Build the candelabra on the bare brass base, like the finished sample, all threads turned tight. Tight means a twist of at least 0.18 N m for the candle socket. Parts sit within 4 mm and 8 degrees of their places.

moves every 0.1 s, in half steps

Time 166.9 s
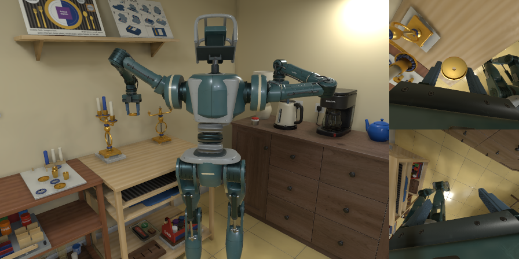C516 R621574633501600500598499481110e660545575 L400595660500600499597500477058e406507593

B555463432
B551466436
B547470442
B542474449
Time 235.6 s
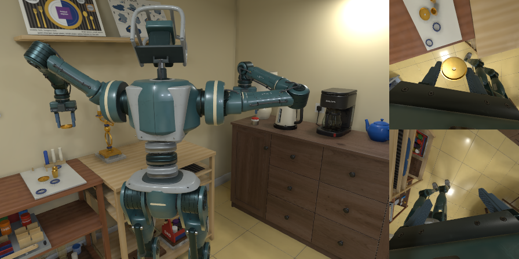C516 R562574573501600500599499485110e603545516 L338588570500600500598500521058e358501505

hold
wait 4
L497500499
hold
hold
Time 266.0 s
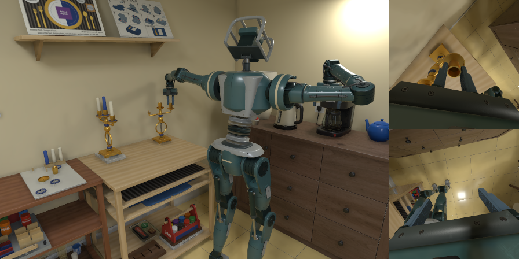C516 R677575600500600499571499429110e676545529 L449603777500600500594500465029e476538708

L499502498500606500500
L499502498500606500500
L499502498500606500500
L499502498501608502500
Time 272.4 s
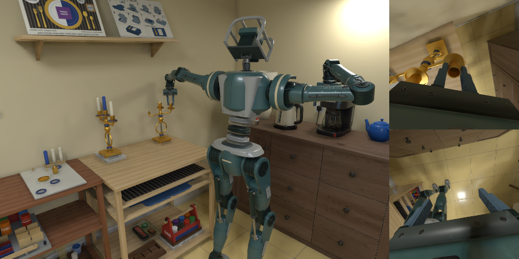C516 R677575600500600499571499429110e676545529 L449603777500600500600500503029e477537708

L499500498500612500500
L499500498502612499500
L499500498502612499500
L499500498500612500500
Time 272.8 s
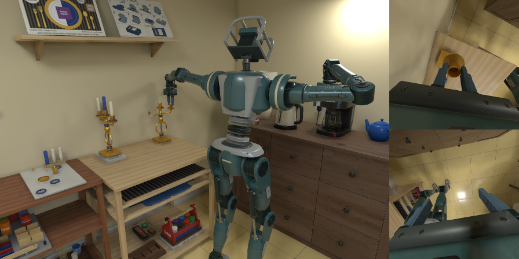C516 R677575600500600499571499429110e676545529 L449603777501600500571500429029e476538707

L499500498501612502500
L499500498501612502500
L497500499501612502500
L497500499500614500500
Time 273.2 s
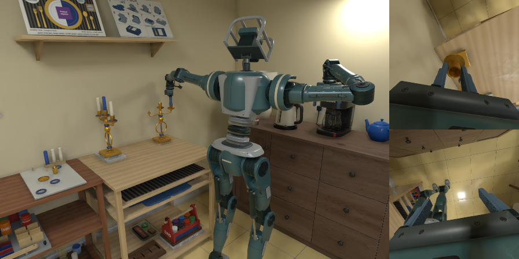C516 R677575600501600499571499429110e676545529 L449603777500600500507500400029e475538707

L497500499500612500500
L497498499503612501500
L497498499503606501500
L497498499500568500500
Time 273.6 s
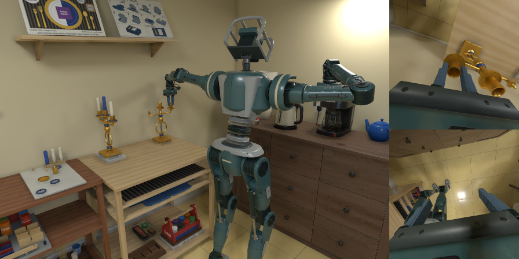C516 R677575600500600499571499429110e676545529 L449603777500600500426500433029e475539707

hold
hold
hold
L498498501500454500510
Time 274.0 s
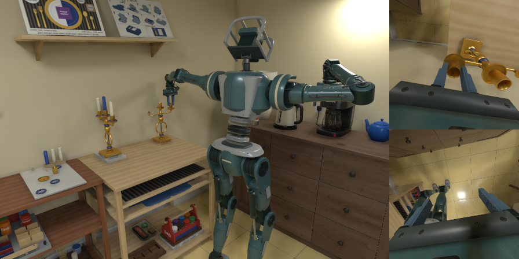C516 R677575600500600499571499429110e676545529 L449603777500600500418500442029e475539707

L498498501500408500506e499502498
L500500500500388500500
L503502501500388500500
L501500502500388500500
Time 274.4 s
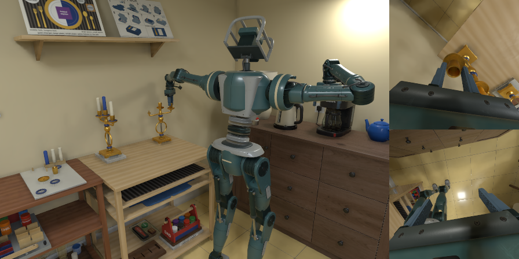C516 R677574600501600499571499429110e676545529 L449603777500600500477500403035e475539707

L501498502500388500500
L500500500500386500500
L500500500500386500500
L498500501500388500500
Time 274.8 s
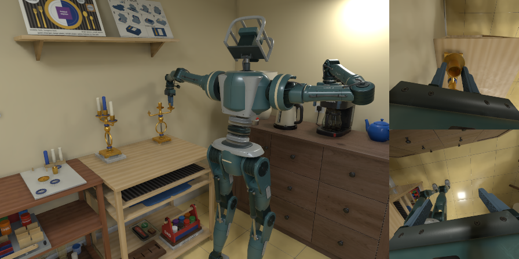C516 R677575600501600499571499429110e676545529 L449603777500600500556500417035e476538707

L498500501500388500500
L500500500499388498500
L500500500500388500500
L500500500500388500500
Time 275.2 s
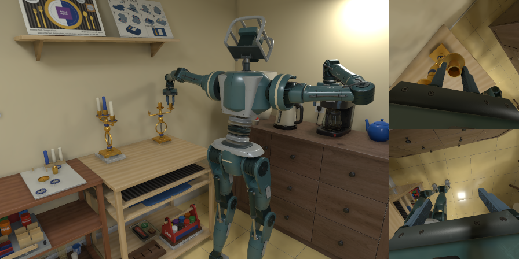C516 R677575600501600499571499429110e676545529 L449603777500600500599500485035e476538708

L500500500500388500500
L498500501500388500500
L498500501500388500500
L500500500500388500500e498502501
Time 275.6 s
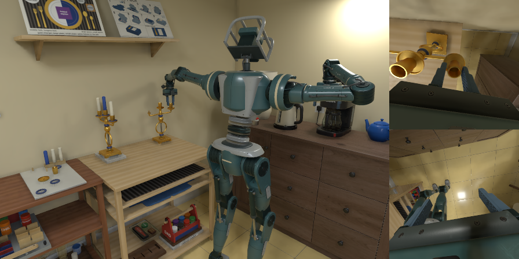C516 R677575600501600499571499429110e676545529 L449603777500600500579500562035e477536708

L500500500499388498500
L499502498499388498500
L499502498498388501500
L499500498498388501500
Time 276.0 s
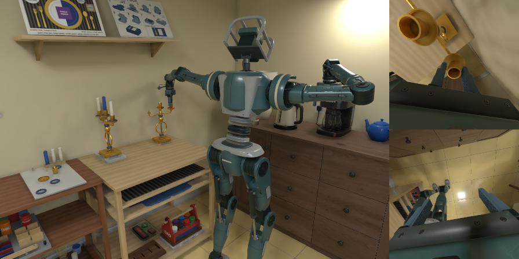C516 R677574600501600499571499429110e676545529 L449603777500600500509500600035e477536709

L502500499500388500500
L500500500500388500500
L499500498500388500500
L500498500500388500500
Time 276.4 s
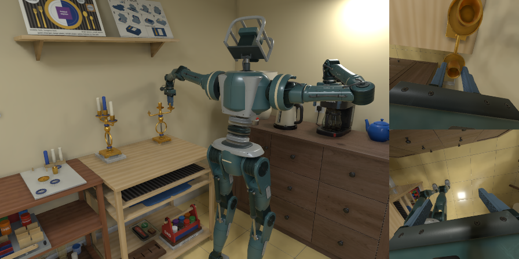C516 R677575600501600499571499429110e676545529 L449603777500600500433500574035e478535709

L502500499499388498500
L502500499499388498500
L499500498500396500500
L500500500500432500500
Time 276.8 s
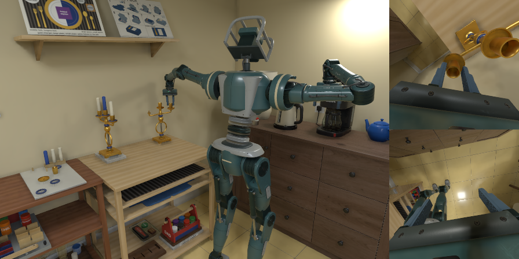C516 R677575600501600499571499429110e676545529 L449603777500600500400500504035e479533710

L500500500
hold
hold
L500500500500546500482
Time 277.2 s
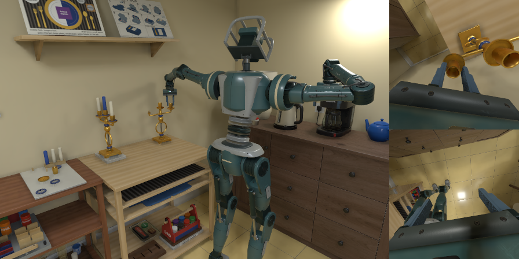C516 R677575600501600499571499429110e676545529 L449603777501600500400501492035e480533710

L500500500500592500500
L500500500500610500500
L498500501501612502500
L498500501501612502500
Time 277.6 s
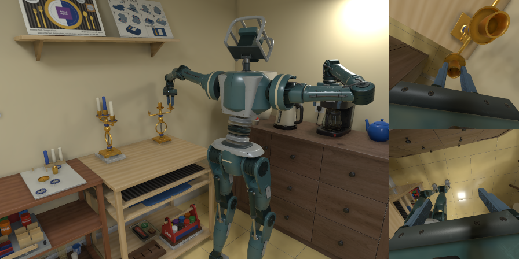C516 R677575600500600499571499429110e676545529 L449603777500600500420500560029e479534709

L498500501500612500500
L498500501500612500500
L498500501503614501500
L498500501502614499500
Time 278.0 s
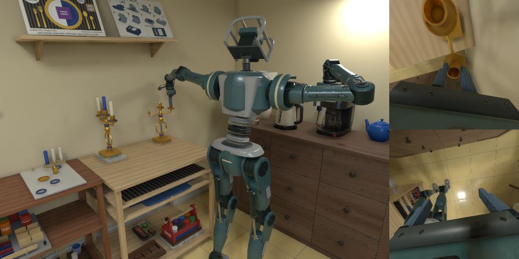C516 R677575600500600499571499429110e676545529 L449603777500600500480500598029e478536709

L498498501500612500500
L500498500503612501500
L500498500502612499500
L500498500500612500500
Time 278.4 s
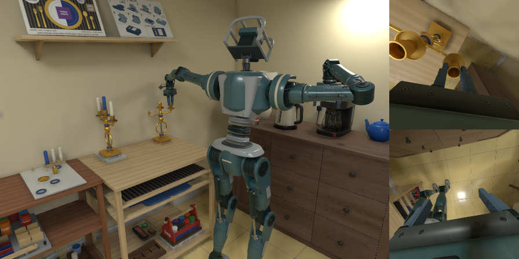C516 R677575600501600499571499429110e676545529 L449604777500600500566500575029e477537708

L500498500502612499500
L500498500502614499500
L500498500502614499500
L500498500502612499500
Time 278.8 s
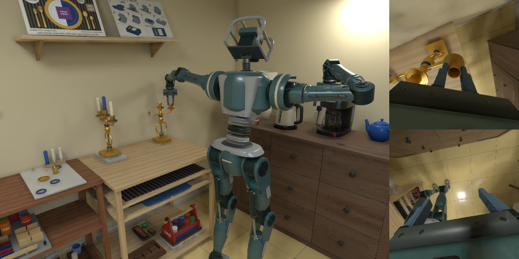C516 R677575600500600499571499429110e676545529 L449604777500600500600500503029e476538708

L499498498502612499500
L499498498502612499500
L499498498500612500500
L499498498500614500500
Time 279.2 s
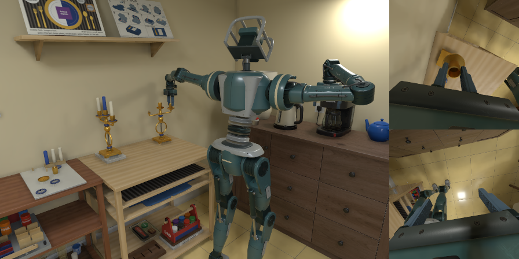C516 R677575600500600499571499429110e676545529 L449604777500600500577500437029e476538708

L499498498502614499500
L499498498502612499500
L497498499500612500500
L497498499500612500500
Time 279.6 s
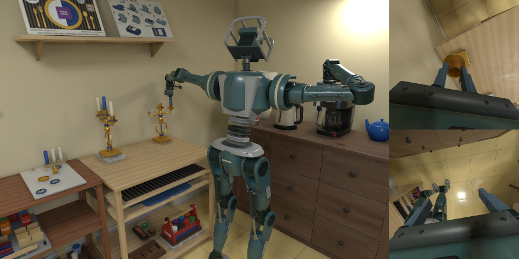C516 R677575600501600499571499429110e676545529 L449604777500600500506500400029e475539707

L497498499503612501500
L497498499503612501500
L497498499502604499500
L498498501502568499500
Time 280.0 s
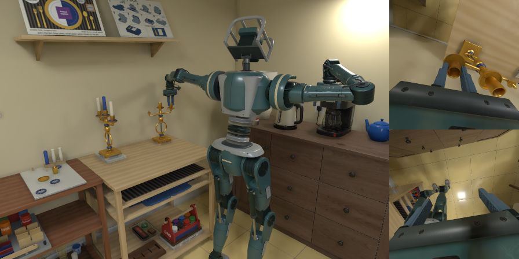C516 R677575600500600499571499429110e676545529 L449604777500600500425500433029e475539707

L498498501
hold
hold
L498498501500454500510
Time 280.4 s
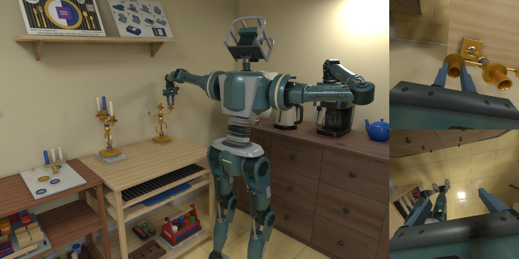C516 R677575600500600499571499429110e676545529 L449604777500600500418500443029e475539707

L498498501500408500507e500502500
L501500502502388499500
L503502501502388499500
L500500500500388500500
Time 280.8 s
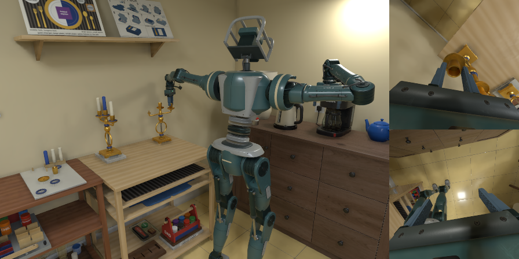C516 R677575600501600499571499429110e676545529 L449604777500600500477500403036e475539707

L501500502499388498500
L501500502499388498500
L501500502500388500500
L500500500500388500500
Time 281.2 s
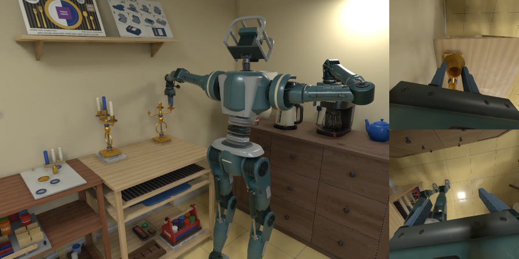C516 R677575600501600499571499429110e676545529 L449604777500600500556500417036e476538707

L500500500500388500500
L498500501500388500500
L498500501500388500500
L500500500500388500500e498502501
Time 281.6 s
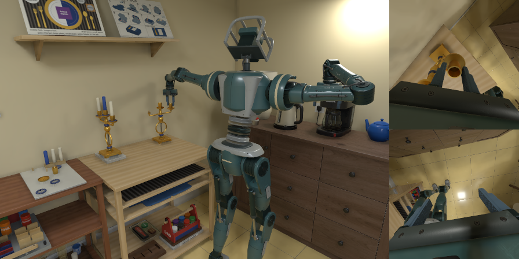C516 R677575600501600499571499429110e676545529 L449604777500600501599500484036e476537708

L500500500499388498500
L500500500499388498500
L497500499498386501500
L499500498498388501500
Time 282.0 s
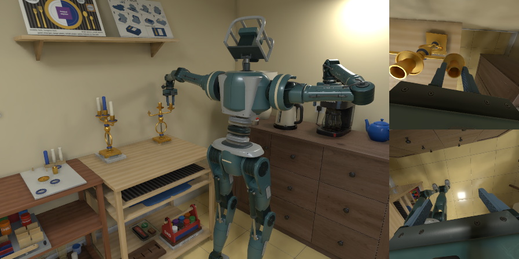C516 R677575600501600499571499429110e676545529 L449604777500600500579500561036e477538708

L500500500500388500500
L500500500500388500500
L500500500500388500500
L499500498500388500500
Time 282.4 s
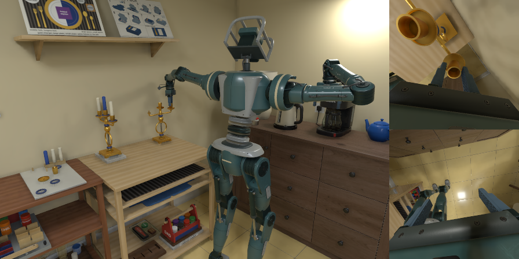C516 R677575600501600499571499429110e676545529 L449604777500600500509500600036e477536708

L499500498499388498500
L499500498499388498500
L502500499498388501500
L502500499498386501500
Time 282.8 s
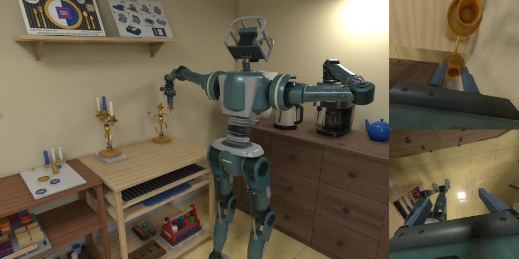C516 R677575600501600499571499429110e676545529 L449604777500600500442500581036e478535709

L502500499500388500500
L499500498500388500500
L500500500500396500500
L500500500500432500500
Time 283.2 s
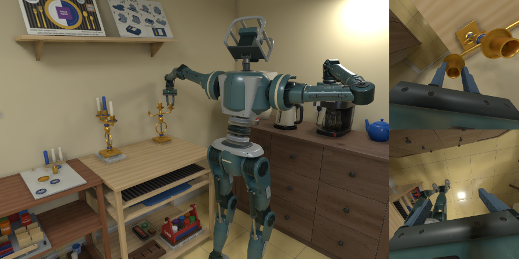C516 R677575600501600499571499429110e676545529 L449604777500600500401500513036e480533710

hold
hold
hold
L500500500500546500481
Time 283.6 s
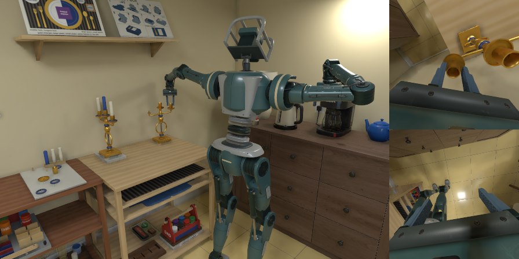C516 R677575600501600499571499429110e676545529 L449603777500600500400500493036e480533710

L500500500500592500500
L498500501500610500500
L498500501500612500500
L498500501500612500500
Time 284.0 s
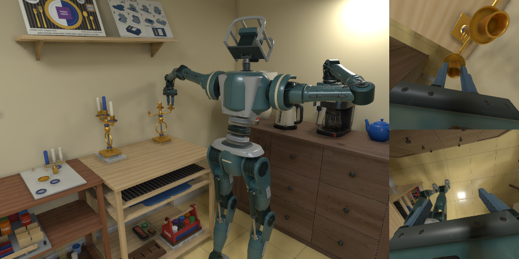C516 R677575600500600499571499429110e676545529 L449604777500600500421500561030e479534709

L498500501500612500500
L498500501502612499500
L498500501502614499500
L500500500500614500500
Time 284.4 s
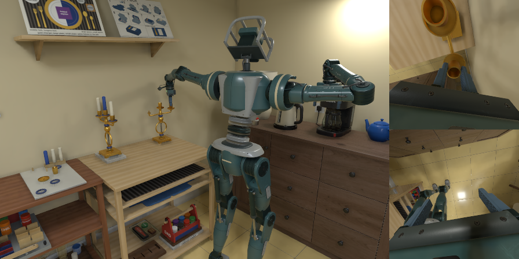C516 R677575600500600499571499429110e676545529 L449604777500600500490500600030e478536709

L500500500501612502500
L500500500503612501500
L500500500502612499500
L500500500500612500500
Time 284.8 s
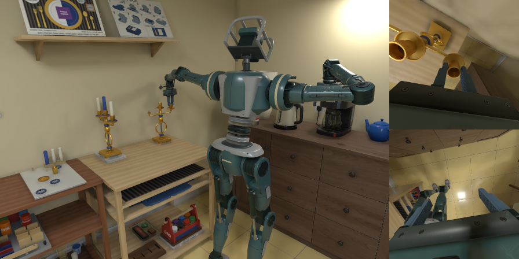C516 R677575600500600499571499429110e676545529 L449604777500600500566500575030e477537708

L500500500500612500500
L500500500500614500500
L500500500502614499500
L499500498502612499500
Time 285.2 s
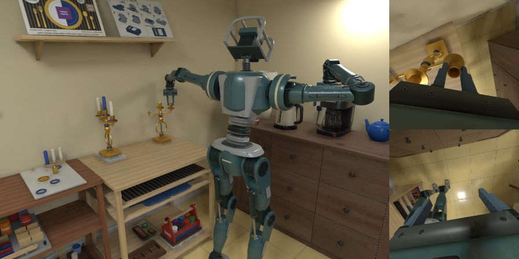C516 R677575600500600499571499429110e676545529 L449604777500600500600500502030e477538708

L499500498500612500500
L499500498500612500500
L499500498500612500500
L499500498500612500500
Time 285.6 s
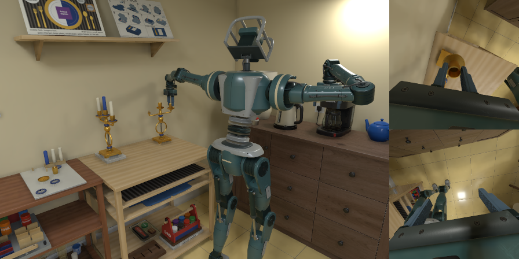C516 R677575600500600499571499429110e676545529 L449604777500600500577500436030e476538708

L499500498502614499500
L499500498502614499500
L497500499501612502500
L497498499501612502500
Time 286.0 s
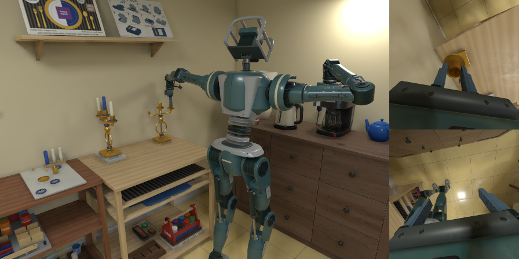C516 R677575600500600499571499429110e676545529 L450604777501600500495500400030e475539707

L497498499503612501500
L497498499503612501500
L497498499502604499500
L497498499500568500500
